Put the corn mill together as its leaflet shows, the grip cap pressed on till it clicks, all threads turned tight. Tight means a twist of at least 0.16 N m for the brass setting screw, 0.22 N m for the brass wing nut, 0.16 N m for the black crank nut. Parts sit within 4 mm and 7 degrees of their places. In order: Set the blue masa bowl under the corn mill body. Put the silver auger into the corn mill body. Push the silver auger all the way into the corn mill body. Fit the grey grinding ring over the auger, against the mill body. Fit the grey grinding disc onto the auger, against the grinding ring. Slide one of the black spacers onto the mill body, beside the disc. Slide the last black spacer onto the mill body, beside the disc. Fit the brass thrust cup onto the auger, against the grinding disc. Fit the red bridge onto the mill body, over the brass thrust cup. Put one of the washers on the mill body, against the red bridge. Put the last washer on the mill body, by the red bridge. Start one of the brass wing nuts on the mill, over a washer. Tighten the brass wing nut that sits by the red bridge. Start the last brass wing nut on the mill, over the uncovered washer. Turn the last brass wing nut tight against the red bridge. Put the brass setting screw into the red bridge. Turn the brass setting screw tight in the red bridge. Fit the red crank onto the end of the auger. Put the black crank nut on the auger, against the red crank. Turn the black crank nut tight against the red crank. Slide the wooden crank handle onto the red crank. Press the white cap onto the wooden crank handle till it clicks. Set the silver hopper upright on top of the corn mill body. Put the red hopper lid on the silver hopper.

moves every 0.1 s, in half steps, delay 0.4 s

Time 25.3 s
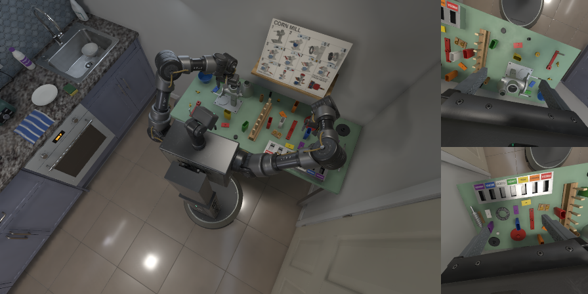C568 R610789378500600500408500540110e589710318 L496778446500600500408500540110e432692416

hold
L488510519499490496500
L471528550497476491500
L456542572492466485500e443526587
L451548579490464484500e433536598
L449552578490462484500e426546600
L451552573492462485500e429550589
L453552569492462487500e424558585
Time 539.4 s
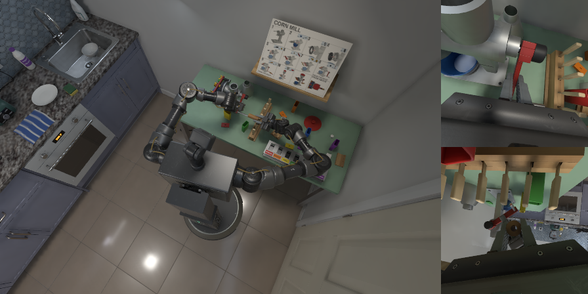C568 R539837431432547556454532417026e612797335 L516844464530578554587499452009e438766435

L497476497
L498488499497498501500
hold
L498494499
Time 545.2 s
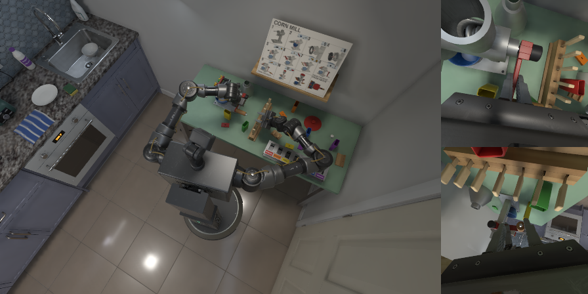C568 R545834432448562559464547419038e612788337 L514837462521591537588499452009e441760433

R621512472486504460500
R618512473485502462500e499474497
R621514472485502462503
R622516472483502461500
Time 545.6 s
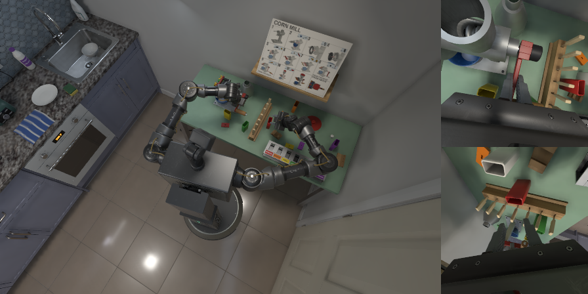C568 R569835426468578554474548416038e614782331 L514837462521591536588499452009e441760432

R622522472483502461500
R619522475483502463500
R621526478481502462500
R618530479481502462500
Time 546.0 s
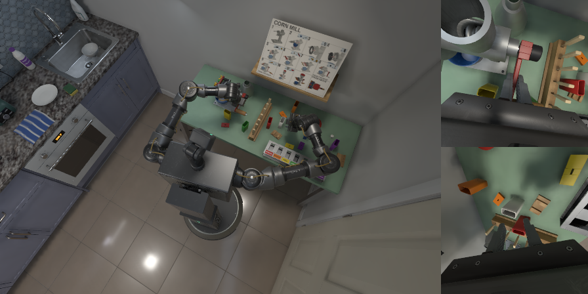C568 R594837420491588546485545412040e614777329 L515837462521591536588499452009e441760433

R617536481479502462500
R616540485478502464500e491502535
R615544489478502464500
R613546495478502464500
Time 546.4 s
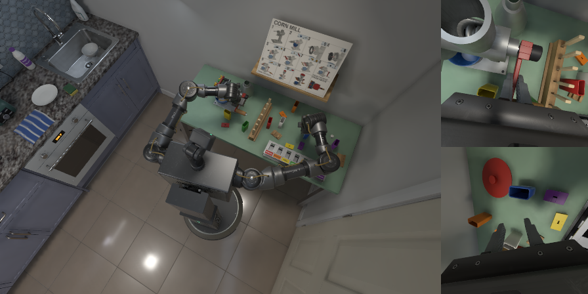C568 R618842415514592535494536407041e614777330 L514837462521591537588499452009e441760433

R608552497478502464500
R605556500478502464500
R599562500478502465500
R589568504480502470500
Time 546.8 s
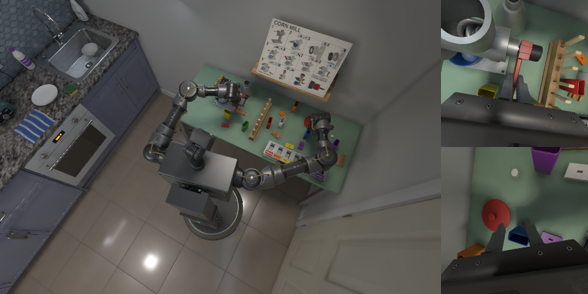C568 R642850411536591521500523403041e613778337 L514837462521591537588499452009e441760433

R566556503486502479500
R533528502
hold
hold
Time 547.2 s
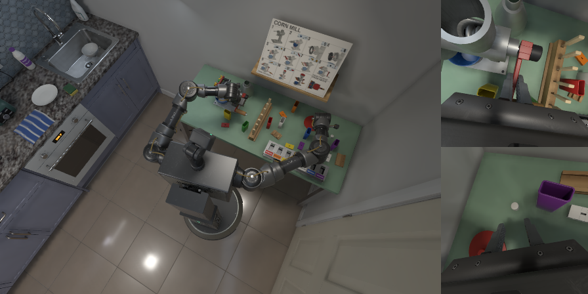C568 R663861410556582507502507400041e608784350 L514837462521591537588499452009e441760433

hold
hold
hold
R500500500
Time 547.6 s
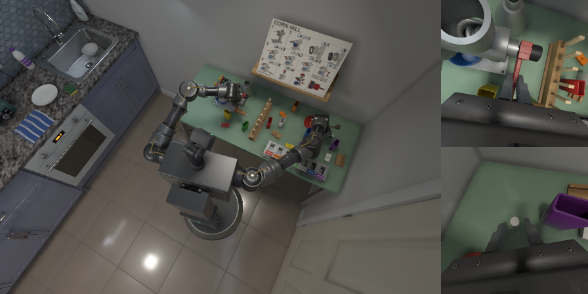C568 R672869411564577501501500400041e604791358 L515837462521591537588499452009e441760432

R499502502
R497500501
hold
hold
hold
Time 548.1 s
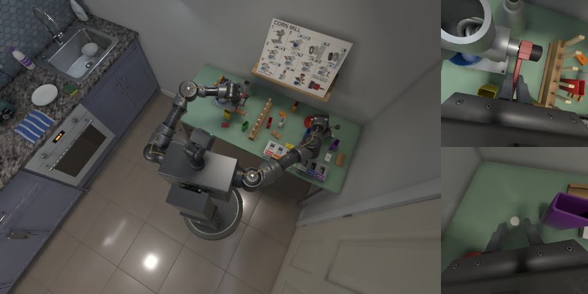C568 R672869411564577501502500400041e604791358 L515837462521591537588499452009e441760433

R513514498499500497500
R525530495
R520528496
R511512499
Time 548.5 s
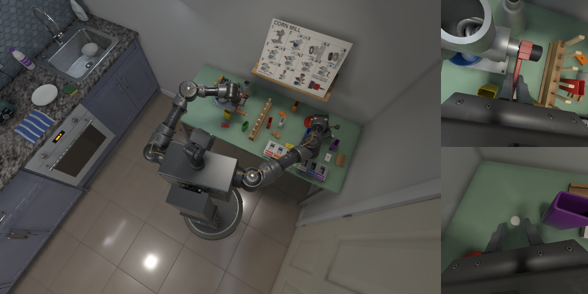C568 R672869411564577501502500400041e604791359 L515837462521591537588499452009e441760433

hold
hold
hold
R499498497500500500460
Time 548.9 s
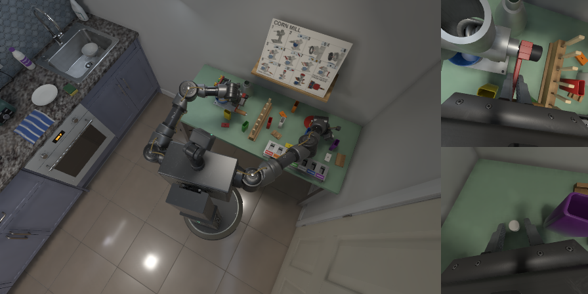C568 R676874411564576501502500400041e602795361 L515837462521591537588499452009e441760433

hold
R498498499
hold
hold
hold
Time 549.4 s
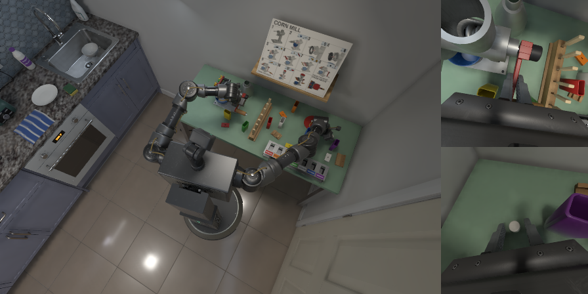C568 R676874411565576501502500400041e601796362 L515837462521591537588499452009e441760433

R498486499
R498468499
R498464499
R499478497
hold
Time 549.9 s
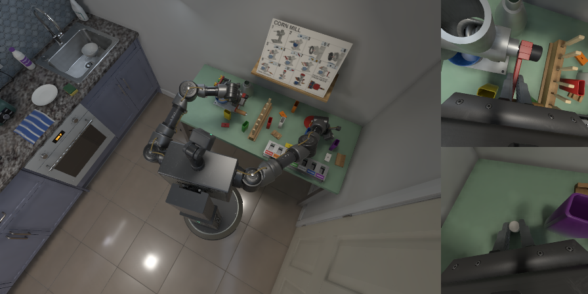C568 R676874411564576501502500400021e601796362 L515837462521591537588499452009e441760433

hold
hold
hold
hold
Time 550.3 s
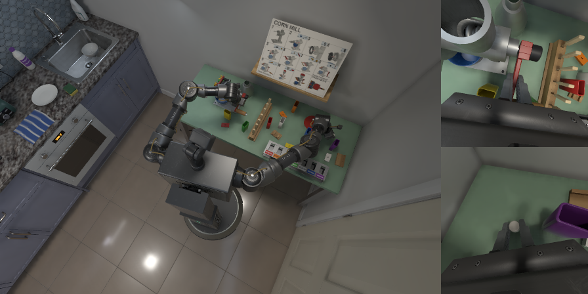C568 R676869411564576501502500400021e603792360 L514837462521591537588499452009e441760433

R498496499
hold
R498496499
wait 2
R477462499506500506500 L496490499497500503500
R453428502513500513500 L496484499492500504500
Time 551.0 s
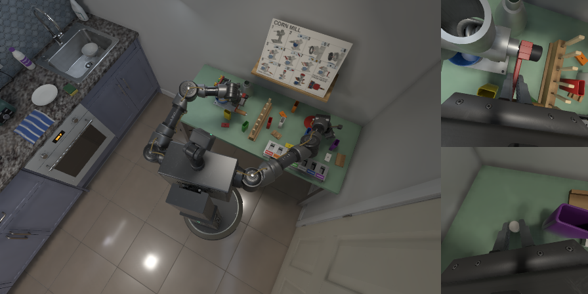C568 R676869411564576501502500400021e603792360 L515837462521591537588499452009e441760433

R426416501521498519500e537430424 L496484499494500504500
R406428503524498524500e531446424
R393440505523498526500
R389448511524498529500
R387456512524496529500
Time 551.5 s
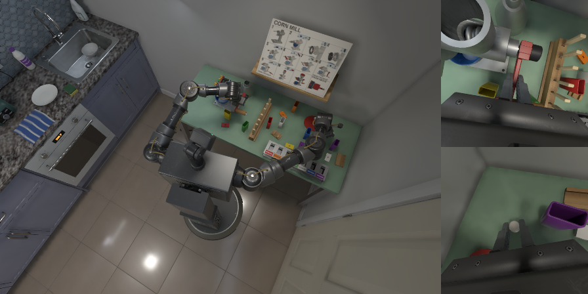C568 R670860411560580506502506400021e606787355 L514836462519593533588499452009e442759432

R386460514522496528500
R383462517522496530500
R381464518522498530500
R381468518521498532500e505492472
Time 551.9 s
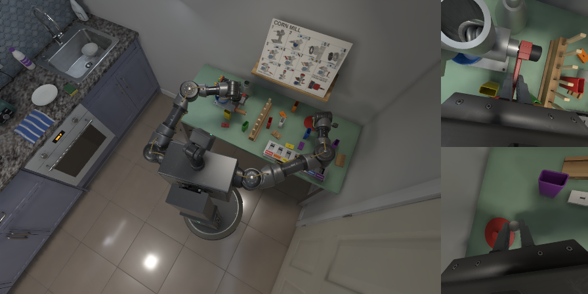C568 R649849413545587521501523403021e612778341 L514835462519593532588499452009e443759431

R380472520521496532500
R378476519519496531500
R376478519519496531500
R376482519519496533500
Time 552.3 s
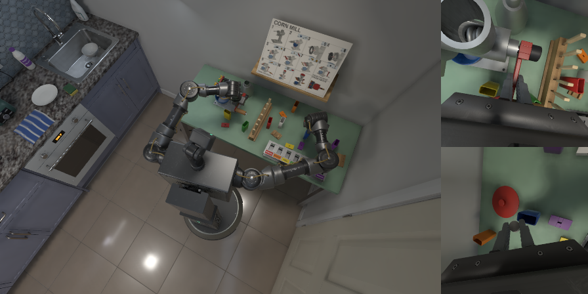C568 R626841417528589536497538408021e613777333 L514835462519593533588499452009e443759431

R376484521519496533500
R377486521517496533500
R376490521516494535500e501512504
R374492520516494535500e499514508
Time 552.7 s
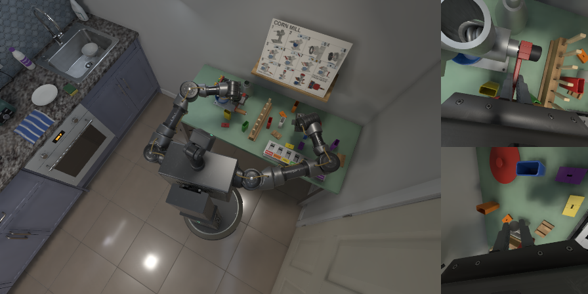C568 R602837421508587548490549414021e614777330 L514835462519593533588499452009e442759431

R376494521516494535500e498516514
R374500520514494534500e495528522
R375500523514494536500e493530527
R377502523514494536500e492532531
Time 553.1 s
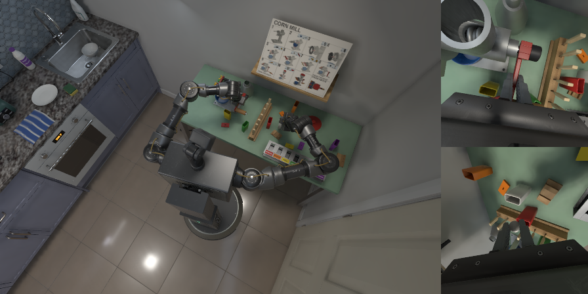C568 R578834426488580558480556419021e614779330 L514835462519593532588499452009e442759431

R379504524514492534500e488540536
R383506525511492531500
R392504528510494528500
R431502520507496519500
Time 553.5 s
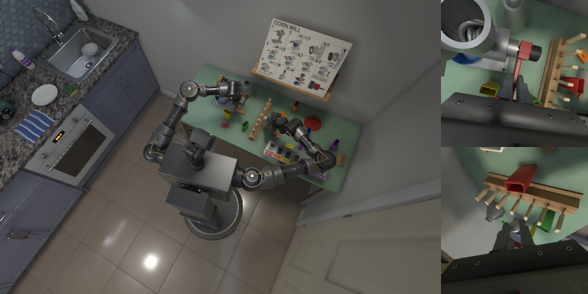C568 R554834430468569565470557424021e613784335 L514835462518593533588500452009e443759431

R472500508
hold
hold
hold
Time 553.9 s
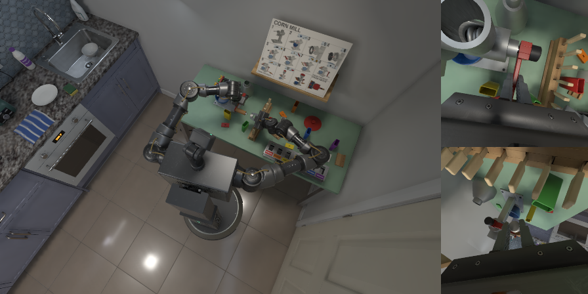C568 R532835436452556568461556427021e610792344 L514835462519593533588500452009e443759431

hold
R491502501
R484502505501500498500
R479502508
R480500508
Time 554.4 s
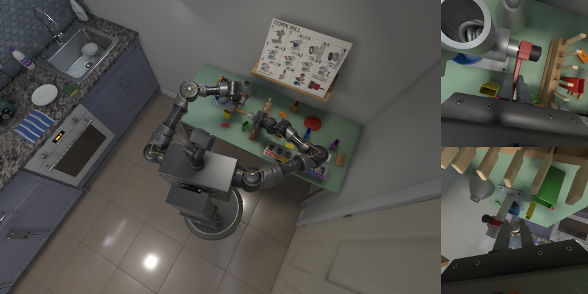C568 R530835437451554568461556427021e609794345 L514835462518593533588500452009e443759431

R488500505
hold
hold
hold
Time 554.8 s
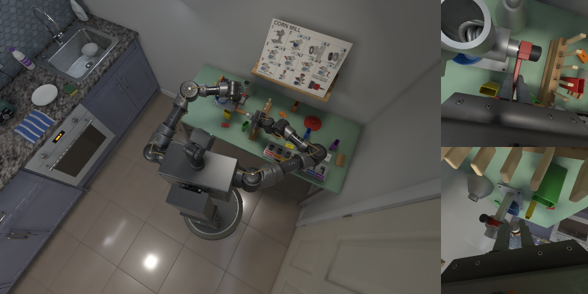C568 R528836438451555568461556427021e608794348 L514835462518593533588500452009e443759431

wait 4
R491500503
R483500507
R479500508
R478500510
R475498513
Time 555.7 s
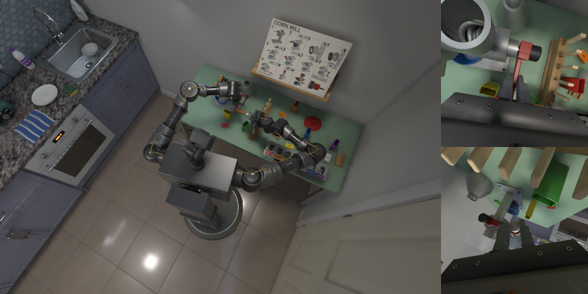C568 R527836438451555568461556427020e608795349 L514835462518593533587500452009e443759431

R472498516
R471498518
L503494499
L503494499499498496500
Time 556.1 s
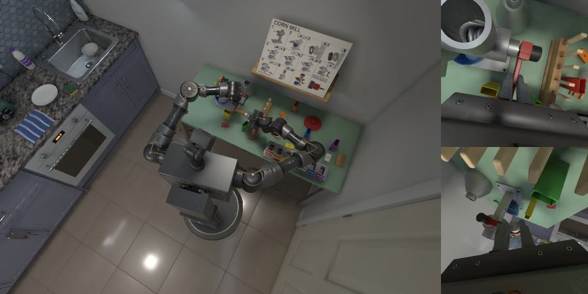C568 R525836439452555568461556427021e606795352 L514835462518593533587501451009e442759431

R475496517
hold
R486496510
R506496502
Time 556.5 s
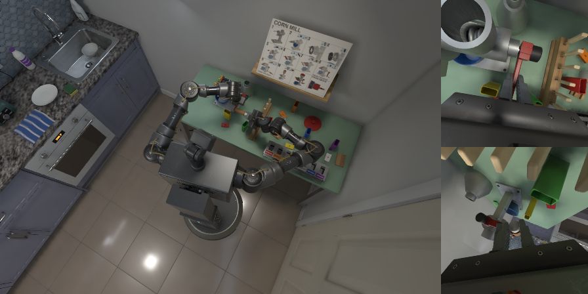C568 R524837439453556568461556427021e606795353 L514835462518593534587501451009e442759432

R514498496
R512500495 L501496498
hold
R506500496e504490495
Re504490495 L497494501
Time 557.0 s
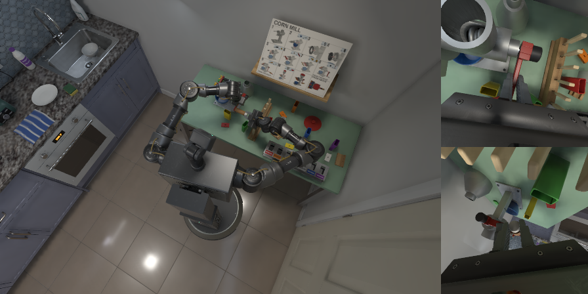C568 R524836439452556568461556427021e606795352 L514835462518593533587500452009e442759432

hold
hold
R504500495
hold
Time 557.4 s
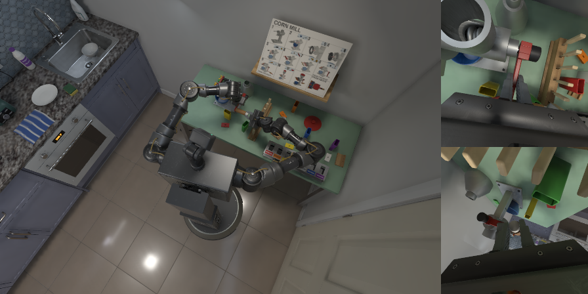C568 R525836439451554568462556427021e607795351 L514835462519592533588499452009e442759431

R499500497 L496494501
R496500499
R496500499
hold
hold
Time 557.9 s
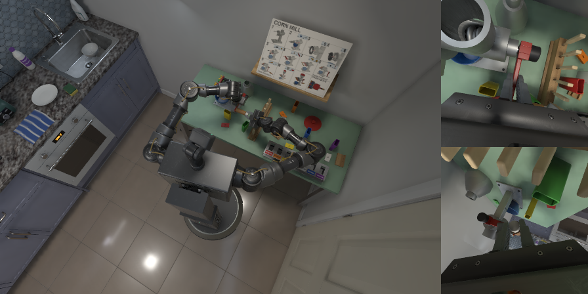C568 R525836439451554568462556427021e607794350 L515835462519593533588499452009e443759431

R499500497500500500512
hold
hold
hold
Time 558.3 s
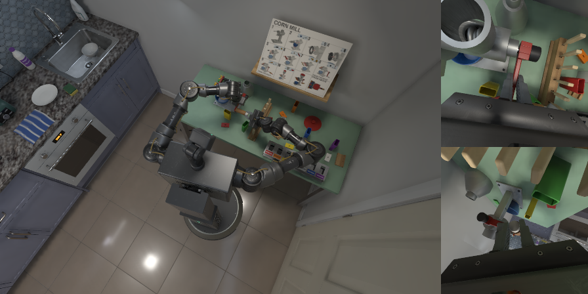C568 R525836439451554568461556427021e607794351 L514835462519592533588500452009e443759431

R505490491
R519476473
R523472468 L498500499505500497500
R513482479 L497506501515500492500
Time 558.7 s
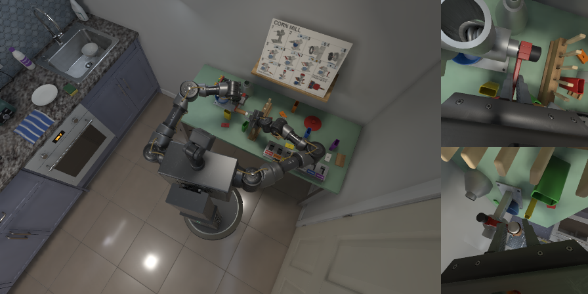C568 R525836439451554568461556427033e607794351 L514835462519593533588499452009e442759431

L499514502521498488500
L501520504523498487500
L502524507521500488500
L503526509521500488500
